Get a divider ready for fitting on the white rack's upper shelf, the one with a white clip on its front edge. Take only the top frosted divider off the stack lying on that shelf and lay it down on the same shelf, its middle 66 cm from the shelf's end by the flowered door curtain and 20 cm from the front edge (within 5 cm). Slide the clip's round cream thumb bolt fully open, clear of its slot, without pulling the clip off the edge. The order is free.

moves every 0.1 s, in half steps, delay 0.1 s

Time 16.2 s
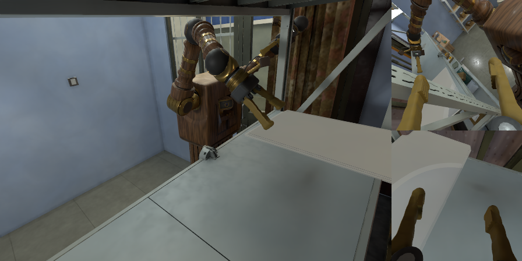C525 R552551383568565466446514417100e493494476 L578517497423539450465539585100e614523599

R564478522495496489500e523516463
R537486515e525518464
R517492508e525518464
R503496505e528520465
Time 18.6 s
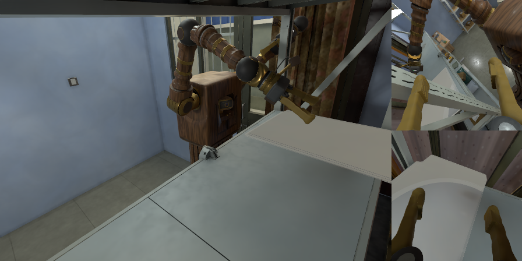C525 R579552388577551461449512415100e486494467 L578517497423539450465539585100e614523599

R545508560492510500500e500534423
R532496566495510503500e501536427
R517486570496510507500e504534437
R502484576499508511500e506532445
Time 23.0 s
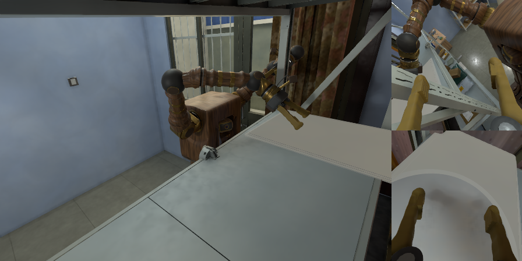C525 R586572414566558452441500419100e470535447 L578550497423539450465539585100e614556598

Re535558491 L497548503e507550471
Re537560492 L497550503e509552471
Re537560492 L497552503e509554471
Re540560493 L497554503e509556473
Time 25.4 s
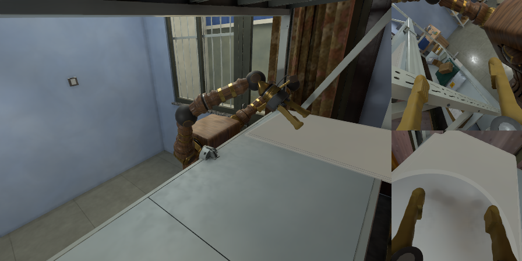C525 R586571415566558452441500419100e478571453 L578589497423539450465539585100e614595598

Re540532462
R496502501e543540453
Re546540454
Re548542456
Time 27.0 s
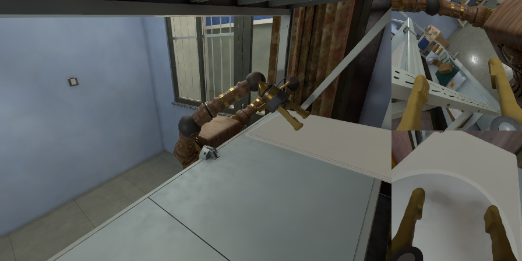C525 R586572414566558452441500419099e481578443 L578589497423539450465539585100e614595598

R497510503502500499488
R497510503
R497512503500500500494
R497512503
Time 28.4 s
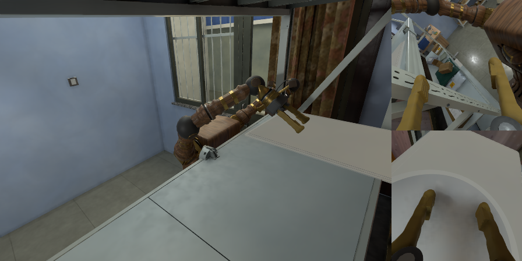C525 R586575414566557451441500419070e480579441 L578589497423539450465539585100e614595598

R481506499
R464506497
R449504501
R442504509502500501500
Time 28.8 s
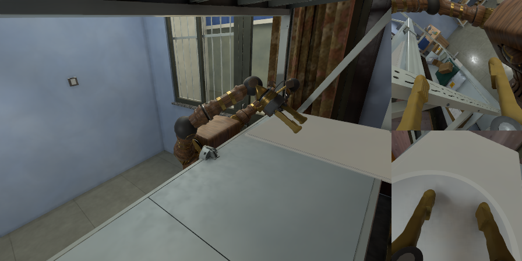C525 R583575414567556451441500419070e477579441 L578589498423539450465539585100e614595598

R441504526
R441506541
R437506550
R437506552
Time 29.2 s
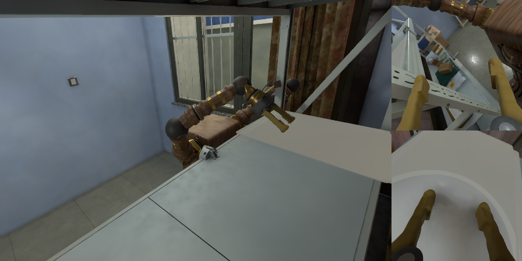C525 R573575419567557452441500419070e468579440 L578589497423539450465539585100e614595598

R437504552
R441504549
R456504537
hold
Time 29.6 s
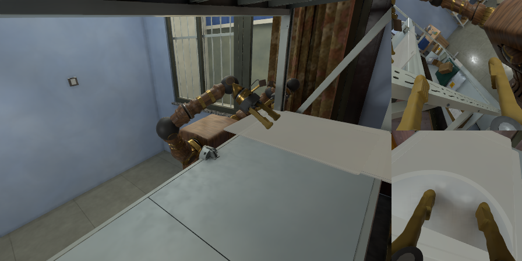C525 R563575427567557451441500419070e459579441 L578589497423539450465539585100e614595598

hold
hold
hold
hold
R491486511509504487500
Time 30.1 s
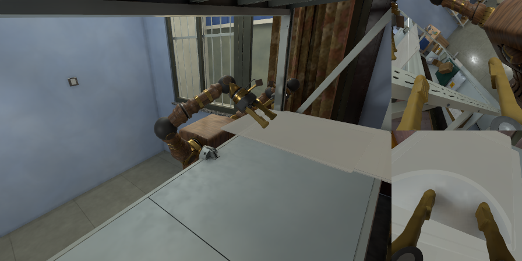C525 R562575428566557452441500419070e457579442 L578589497423539450465539585100e614595598

R484470517516510475496e508506490
R476464527520514468500e502512485
R473470532520516466493e502518479
R470482535520516466500e501524473
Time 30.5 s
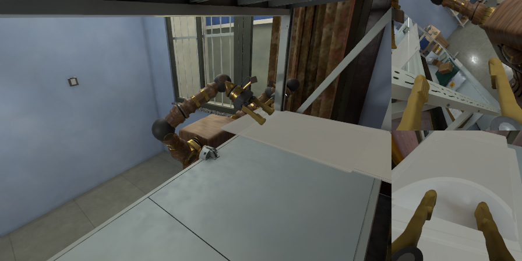C525 R559571431571552452437515423063e455580442 L578589497423539450465539585100e614595598

R469490537522514465496e498526471
R467492540521514463500e496524476
R466492542521514463496e496522478
R466492542521516463500e501522479
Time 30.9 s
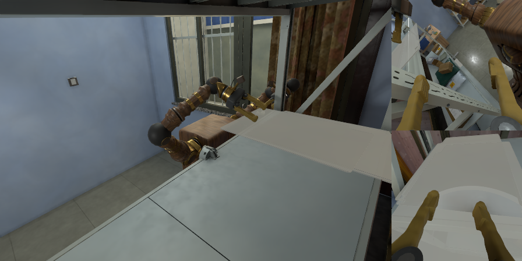C525 R554570437577542451437538432056e451583438 L578589497423539450465539585100e614595598

R465494540522516465497e506520478
R467494540522516465500e505516482
R467492540522514465496e506512484
R465492540522514465500e503510489
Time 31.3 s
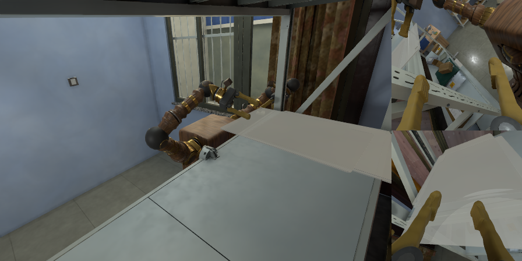C525 R549569444580531448441559445049e448586437 L578589497423539450465539585100e614595598

R465494540522516465496e508508490
R467496538521516463500e509506494
R470498535521516463500e514506490
R473504530521516463500e514504490
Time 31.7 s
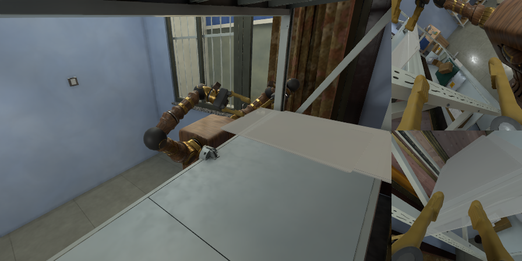C525 R543568450580520444451577458044e447587437 L578589497423539450465539585100e614595598

R476508525521516463500e514502492
R480514520522516465500
R484516517520514466497
R487520514520514466497
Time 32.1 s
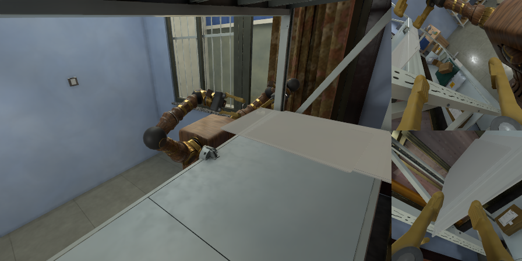C525 R539570454578511439467590473044e446586437 L578589497423539450465539585100e614595598

R490524509520514466500
R491526506522516465500
R493528506522516465500
R493528506522516465500e539494491
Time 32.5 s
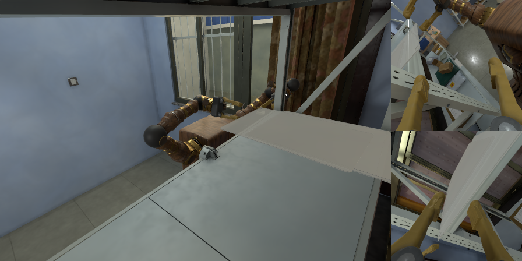C525 R538574455574502433485598486041e447585438 L578589497423539450465539585100e614595598

R493528506520514468500
R493518504514510475500
R495508503
hold
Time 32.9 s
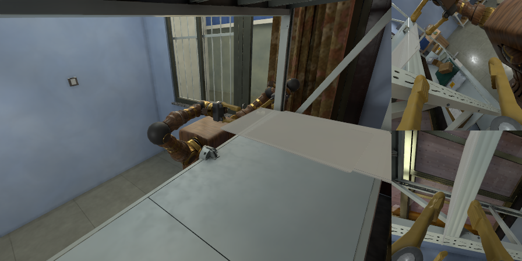C525 R537579455568497427502600497041e450583439 L578589497423539450465539585100e614595598

hold
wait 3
R511498489498500499500
R526498472495500497500
R537498461495500495500
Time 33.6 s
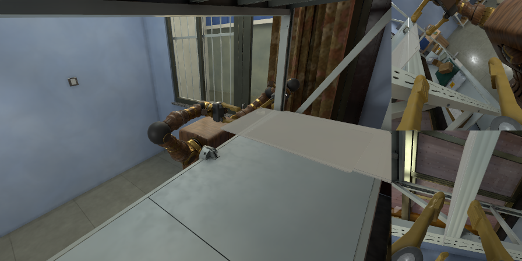C525 R538579455568496427503600497041e451583439 L578589497423539450465539585100e614595598

R538498458494498493500
R538496458494498491500e533532460
R535496460492498494500e531534461
R523498471495500495500
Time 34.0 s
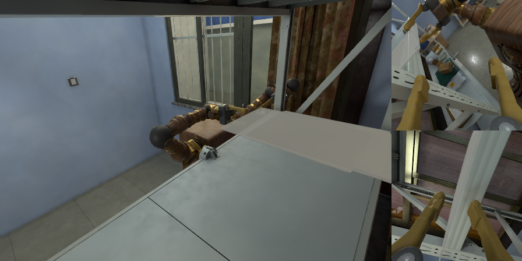C525 R545579447568492427506600494041e453586436 L578589497423539450465539585100e614595598

R511498487
hold
R497498505499500498460
hold
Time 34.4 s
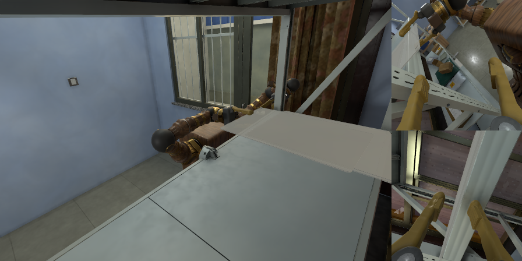C525 R548579443568489427508599492041e455588433 L578589497423539450465539585100e614595598

hold
hold
hold
hold
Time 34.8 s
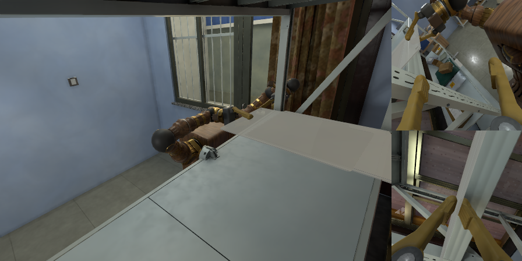C525 R548579443568488427508599491002e455588433 L578589497423539450465539585100e614595598

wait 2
R497484505495500497500
R497468505489500491500
R497454505486500485500
R497450505483498484500
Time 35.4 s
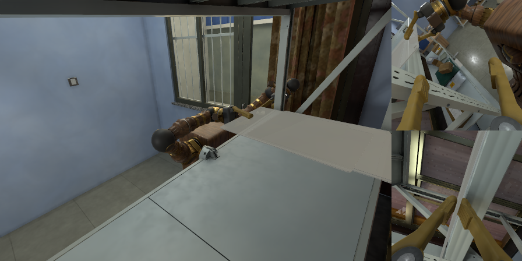C525 R548577443567485428510599489002e455587433 L578589497423539450465539585100e614595598

R497448505483498484500
R497452503483500484500
R495464503486500487500
hold
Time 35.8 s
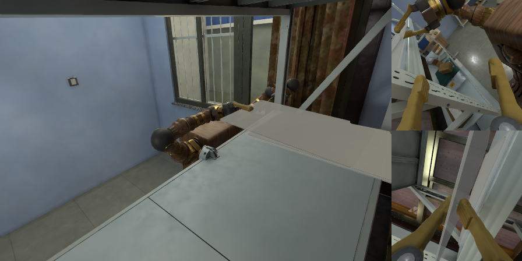C525 R548569443566474430518596481002e454587434 L578589497423539450465539585100e614595598

R497490505495500495500
hold
R497494505497500495500
hold
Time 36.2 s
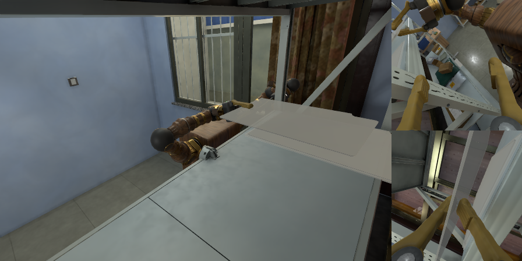C525 R548567443565470431521595478002e454587434 L578589497423539450465539585100e614595598

R497496503
hold
R486492487
R464484460e468550467
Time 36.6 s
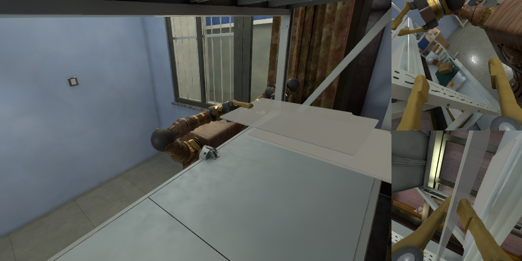C525 R548567443565469431521595477003e454587434 L578589497423539450465539585100e614595598

R445476434497498497500e441574460
R432472419e432586463
R429472416497498497500e433586473
R430476417e440586477
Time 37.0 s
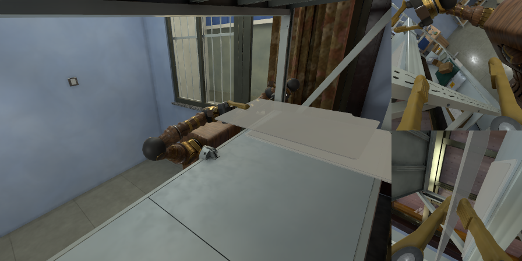C525 R541564434566469432521595478003e444597430 L578589497423539450465539585100e614595598

R425478415
R418482410497500497500
R411488408
R406492405499500496500
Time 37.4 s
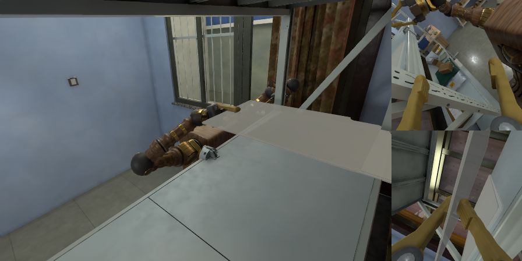C525 R529561418568469433521595478003e430612428 L578589497423539450465539585100e614595598

R404494406499500496500
R404494406
R404494406497500495500
R404494406
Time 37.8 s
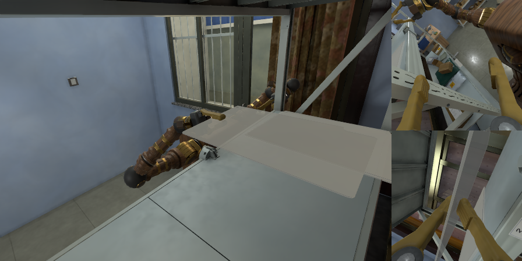C525 R514561402569470434522595479003e420629430 L578589497423539450465539585100e614595598

R404496406
R404496406499500496500
R405498408
R403498410
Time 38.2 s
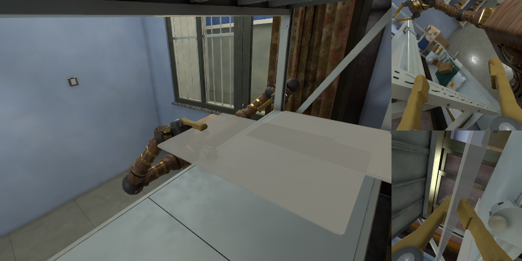C525 R499561385570469435522595479003e415639432 L578589497423539450465539585100e614595598

R406504414
R410506421
R413512424
R414514428
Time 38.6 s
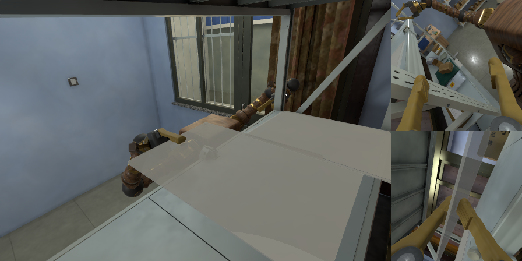C525 R483562369570469436522595479003e413643434 L578589497423539450465539585100e614595598

R417518431497502497500
R421522437
R434528449499502498500
R453538465502502501500
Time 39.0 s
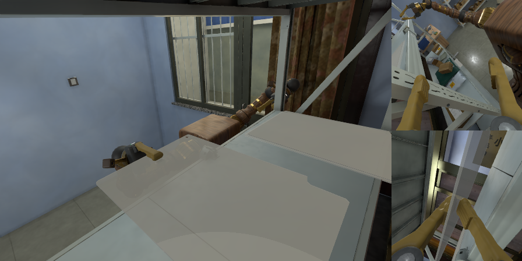C525 R470566357570469436522595479003e413645434 L578589497423539450465539585100e614595598

R474546482505502505500
R488550495506500507500
R497546503509500510500
R499538504511498511500
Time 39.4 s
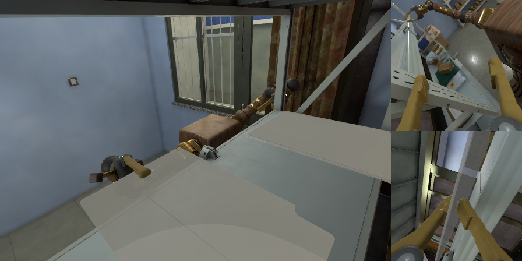C525 R463574351570474434519597483003e412648435 L578589497423539450465539585100e614595598

R499526504512498513500
R499514504509498510500
hold
R499498504502500501500
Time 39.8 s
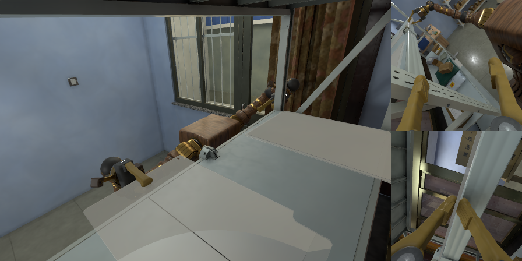C525 R463580351572483433512599489002e412649436 L578589497423539450465539585100e614595598

hold
hold
hold
R499498504500500500516
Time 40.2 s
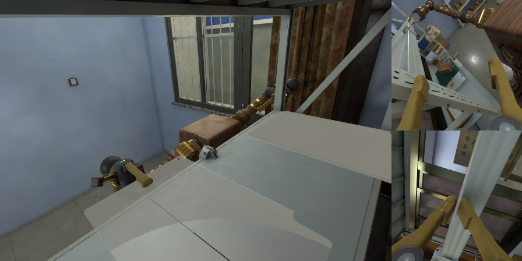C525 R463580352572485433511599490002e412648436 L578589497423539450465539585100e614595598

hold
hold
hold
R495498505501500502500
R477500523508500508500
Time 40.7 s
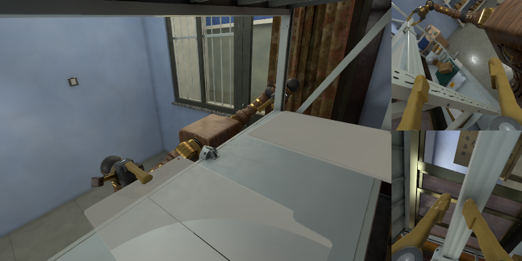C525 R464580352572485433511599490022e412648436 L578589497423539450465539585100e614595598

R457500541514500515500
R440502556520498520500
R439502558520498521500
R455502541515500517500
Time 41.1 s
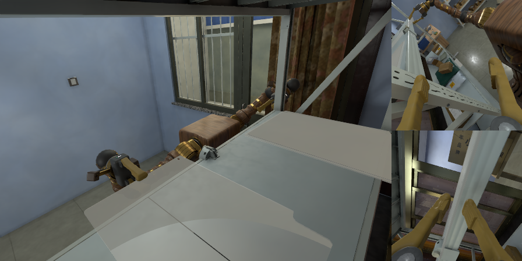C525 R458581357573494432504600496022e412648436 L578589497423539450465539585100e614595598

hold
R492498508503500503500
R499498502502500501478
R499496502500500500500
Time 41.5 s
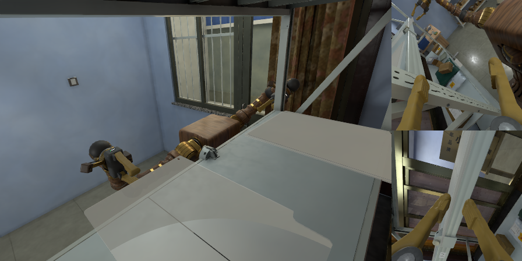C525 R452581362573504432497600503022e412646436 L578589497423539450465539585100e614595598

hold
hold
R501498502
R511498493
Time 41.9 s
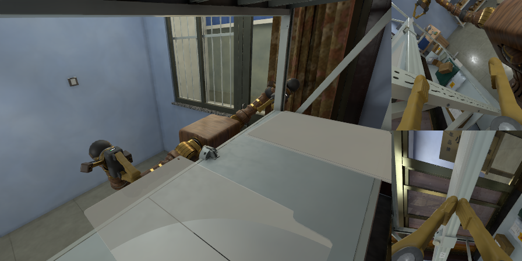C525 R453581362573504432497600503000e412645435 L578589497423539450465539585100e614595598

R520498482
R528498474
R531498471
R533502470
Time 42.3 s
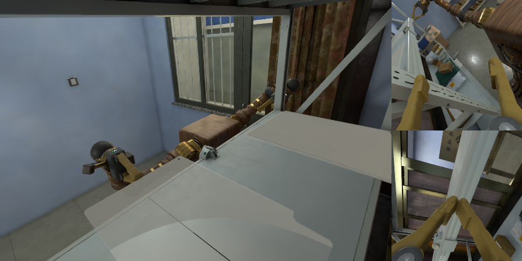C525 R456581359573504432497600503000e412644435 L578589497423539450465539585100e614595598

R535502468
R535504468
R531504469
R521504480
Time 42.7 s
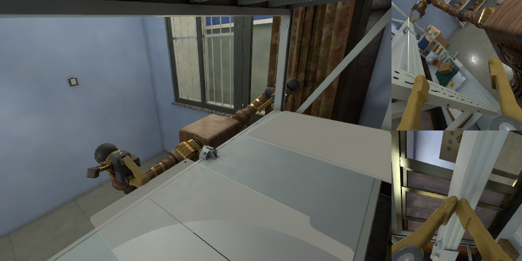C525 R462580354573503432497600502000e413642434 L578589498423539450465539585100e614595598

R511504489
hold
hold
hold
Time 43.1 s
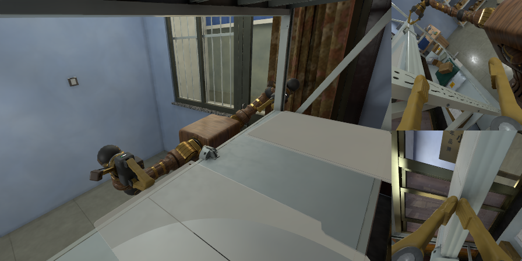C525 R464580351573503432497600502000e414640433 L578589498423539450465539585100e614595598

R482496517493494512500
R469488537486490525507
R469484552480488534500
R486482554477486537507
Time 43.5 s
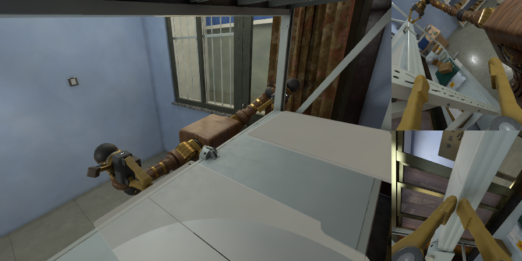C525 R461580354575506434489599497003e414640433 L578589497423539450465539585100e614595598

R507488550477486539500
R522492544477486539505
R529496546477486537500
R533496545477486537505
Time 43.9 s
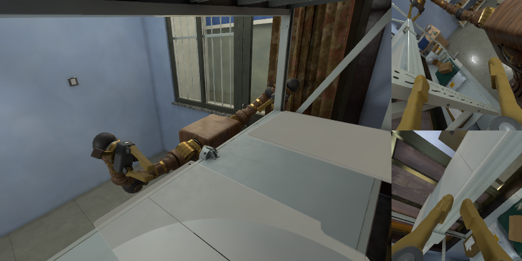C525 R463578362577515439468593482013e415637433 L578589497423539450465539585100e614595598

R533496545475486538500
R533496545476486540504
R531496545476486540500
R533496545477486539505
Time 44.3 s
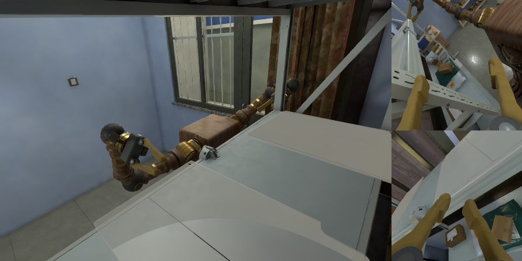C525 R469578370578524442450579466022e416634432 L578589497423539450465539585100e614595598

R532496543477486537500
R532498543477486537505
R533496545475486538500
R533498545477486539505
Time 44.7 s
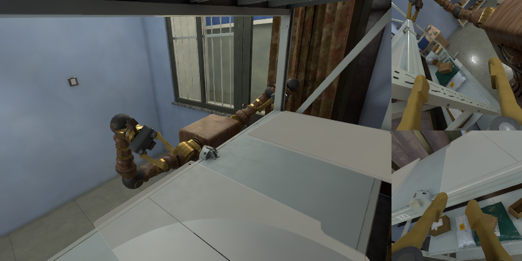C525 R475577377576534444437560451032e417630431 L578589497423539450465539585100e614595598

R532496543477486537500
R534498541477486537500
R537500538479486537500e529468486
R541504537479486537500
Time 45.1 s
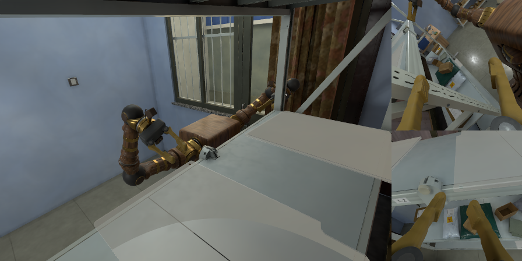C525 R481577384571543444430537439037e419625431 L578589497423539450465539585100e614595598

R548508533478486535500
R554510531478488533503
R557512528480488532500
R554512525481488530500
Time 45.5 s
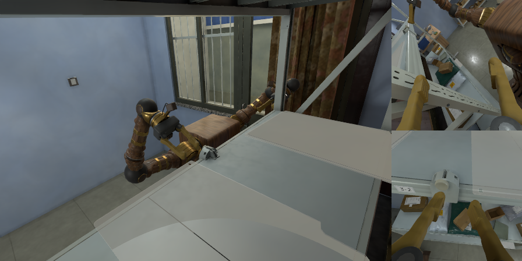C525 R489579389566550443430513430040e422621430 L578589497423539450465539585100e614595598

R538510517487492522500
R517504510
hold
hold
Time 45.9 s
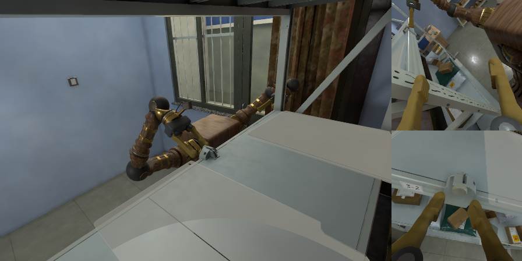C525 R496581391562553442432500427040e425618429 L578589497423539450465539585100e614595598

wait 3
R499498502
R502496499
R506496498
R507496496499500498500
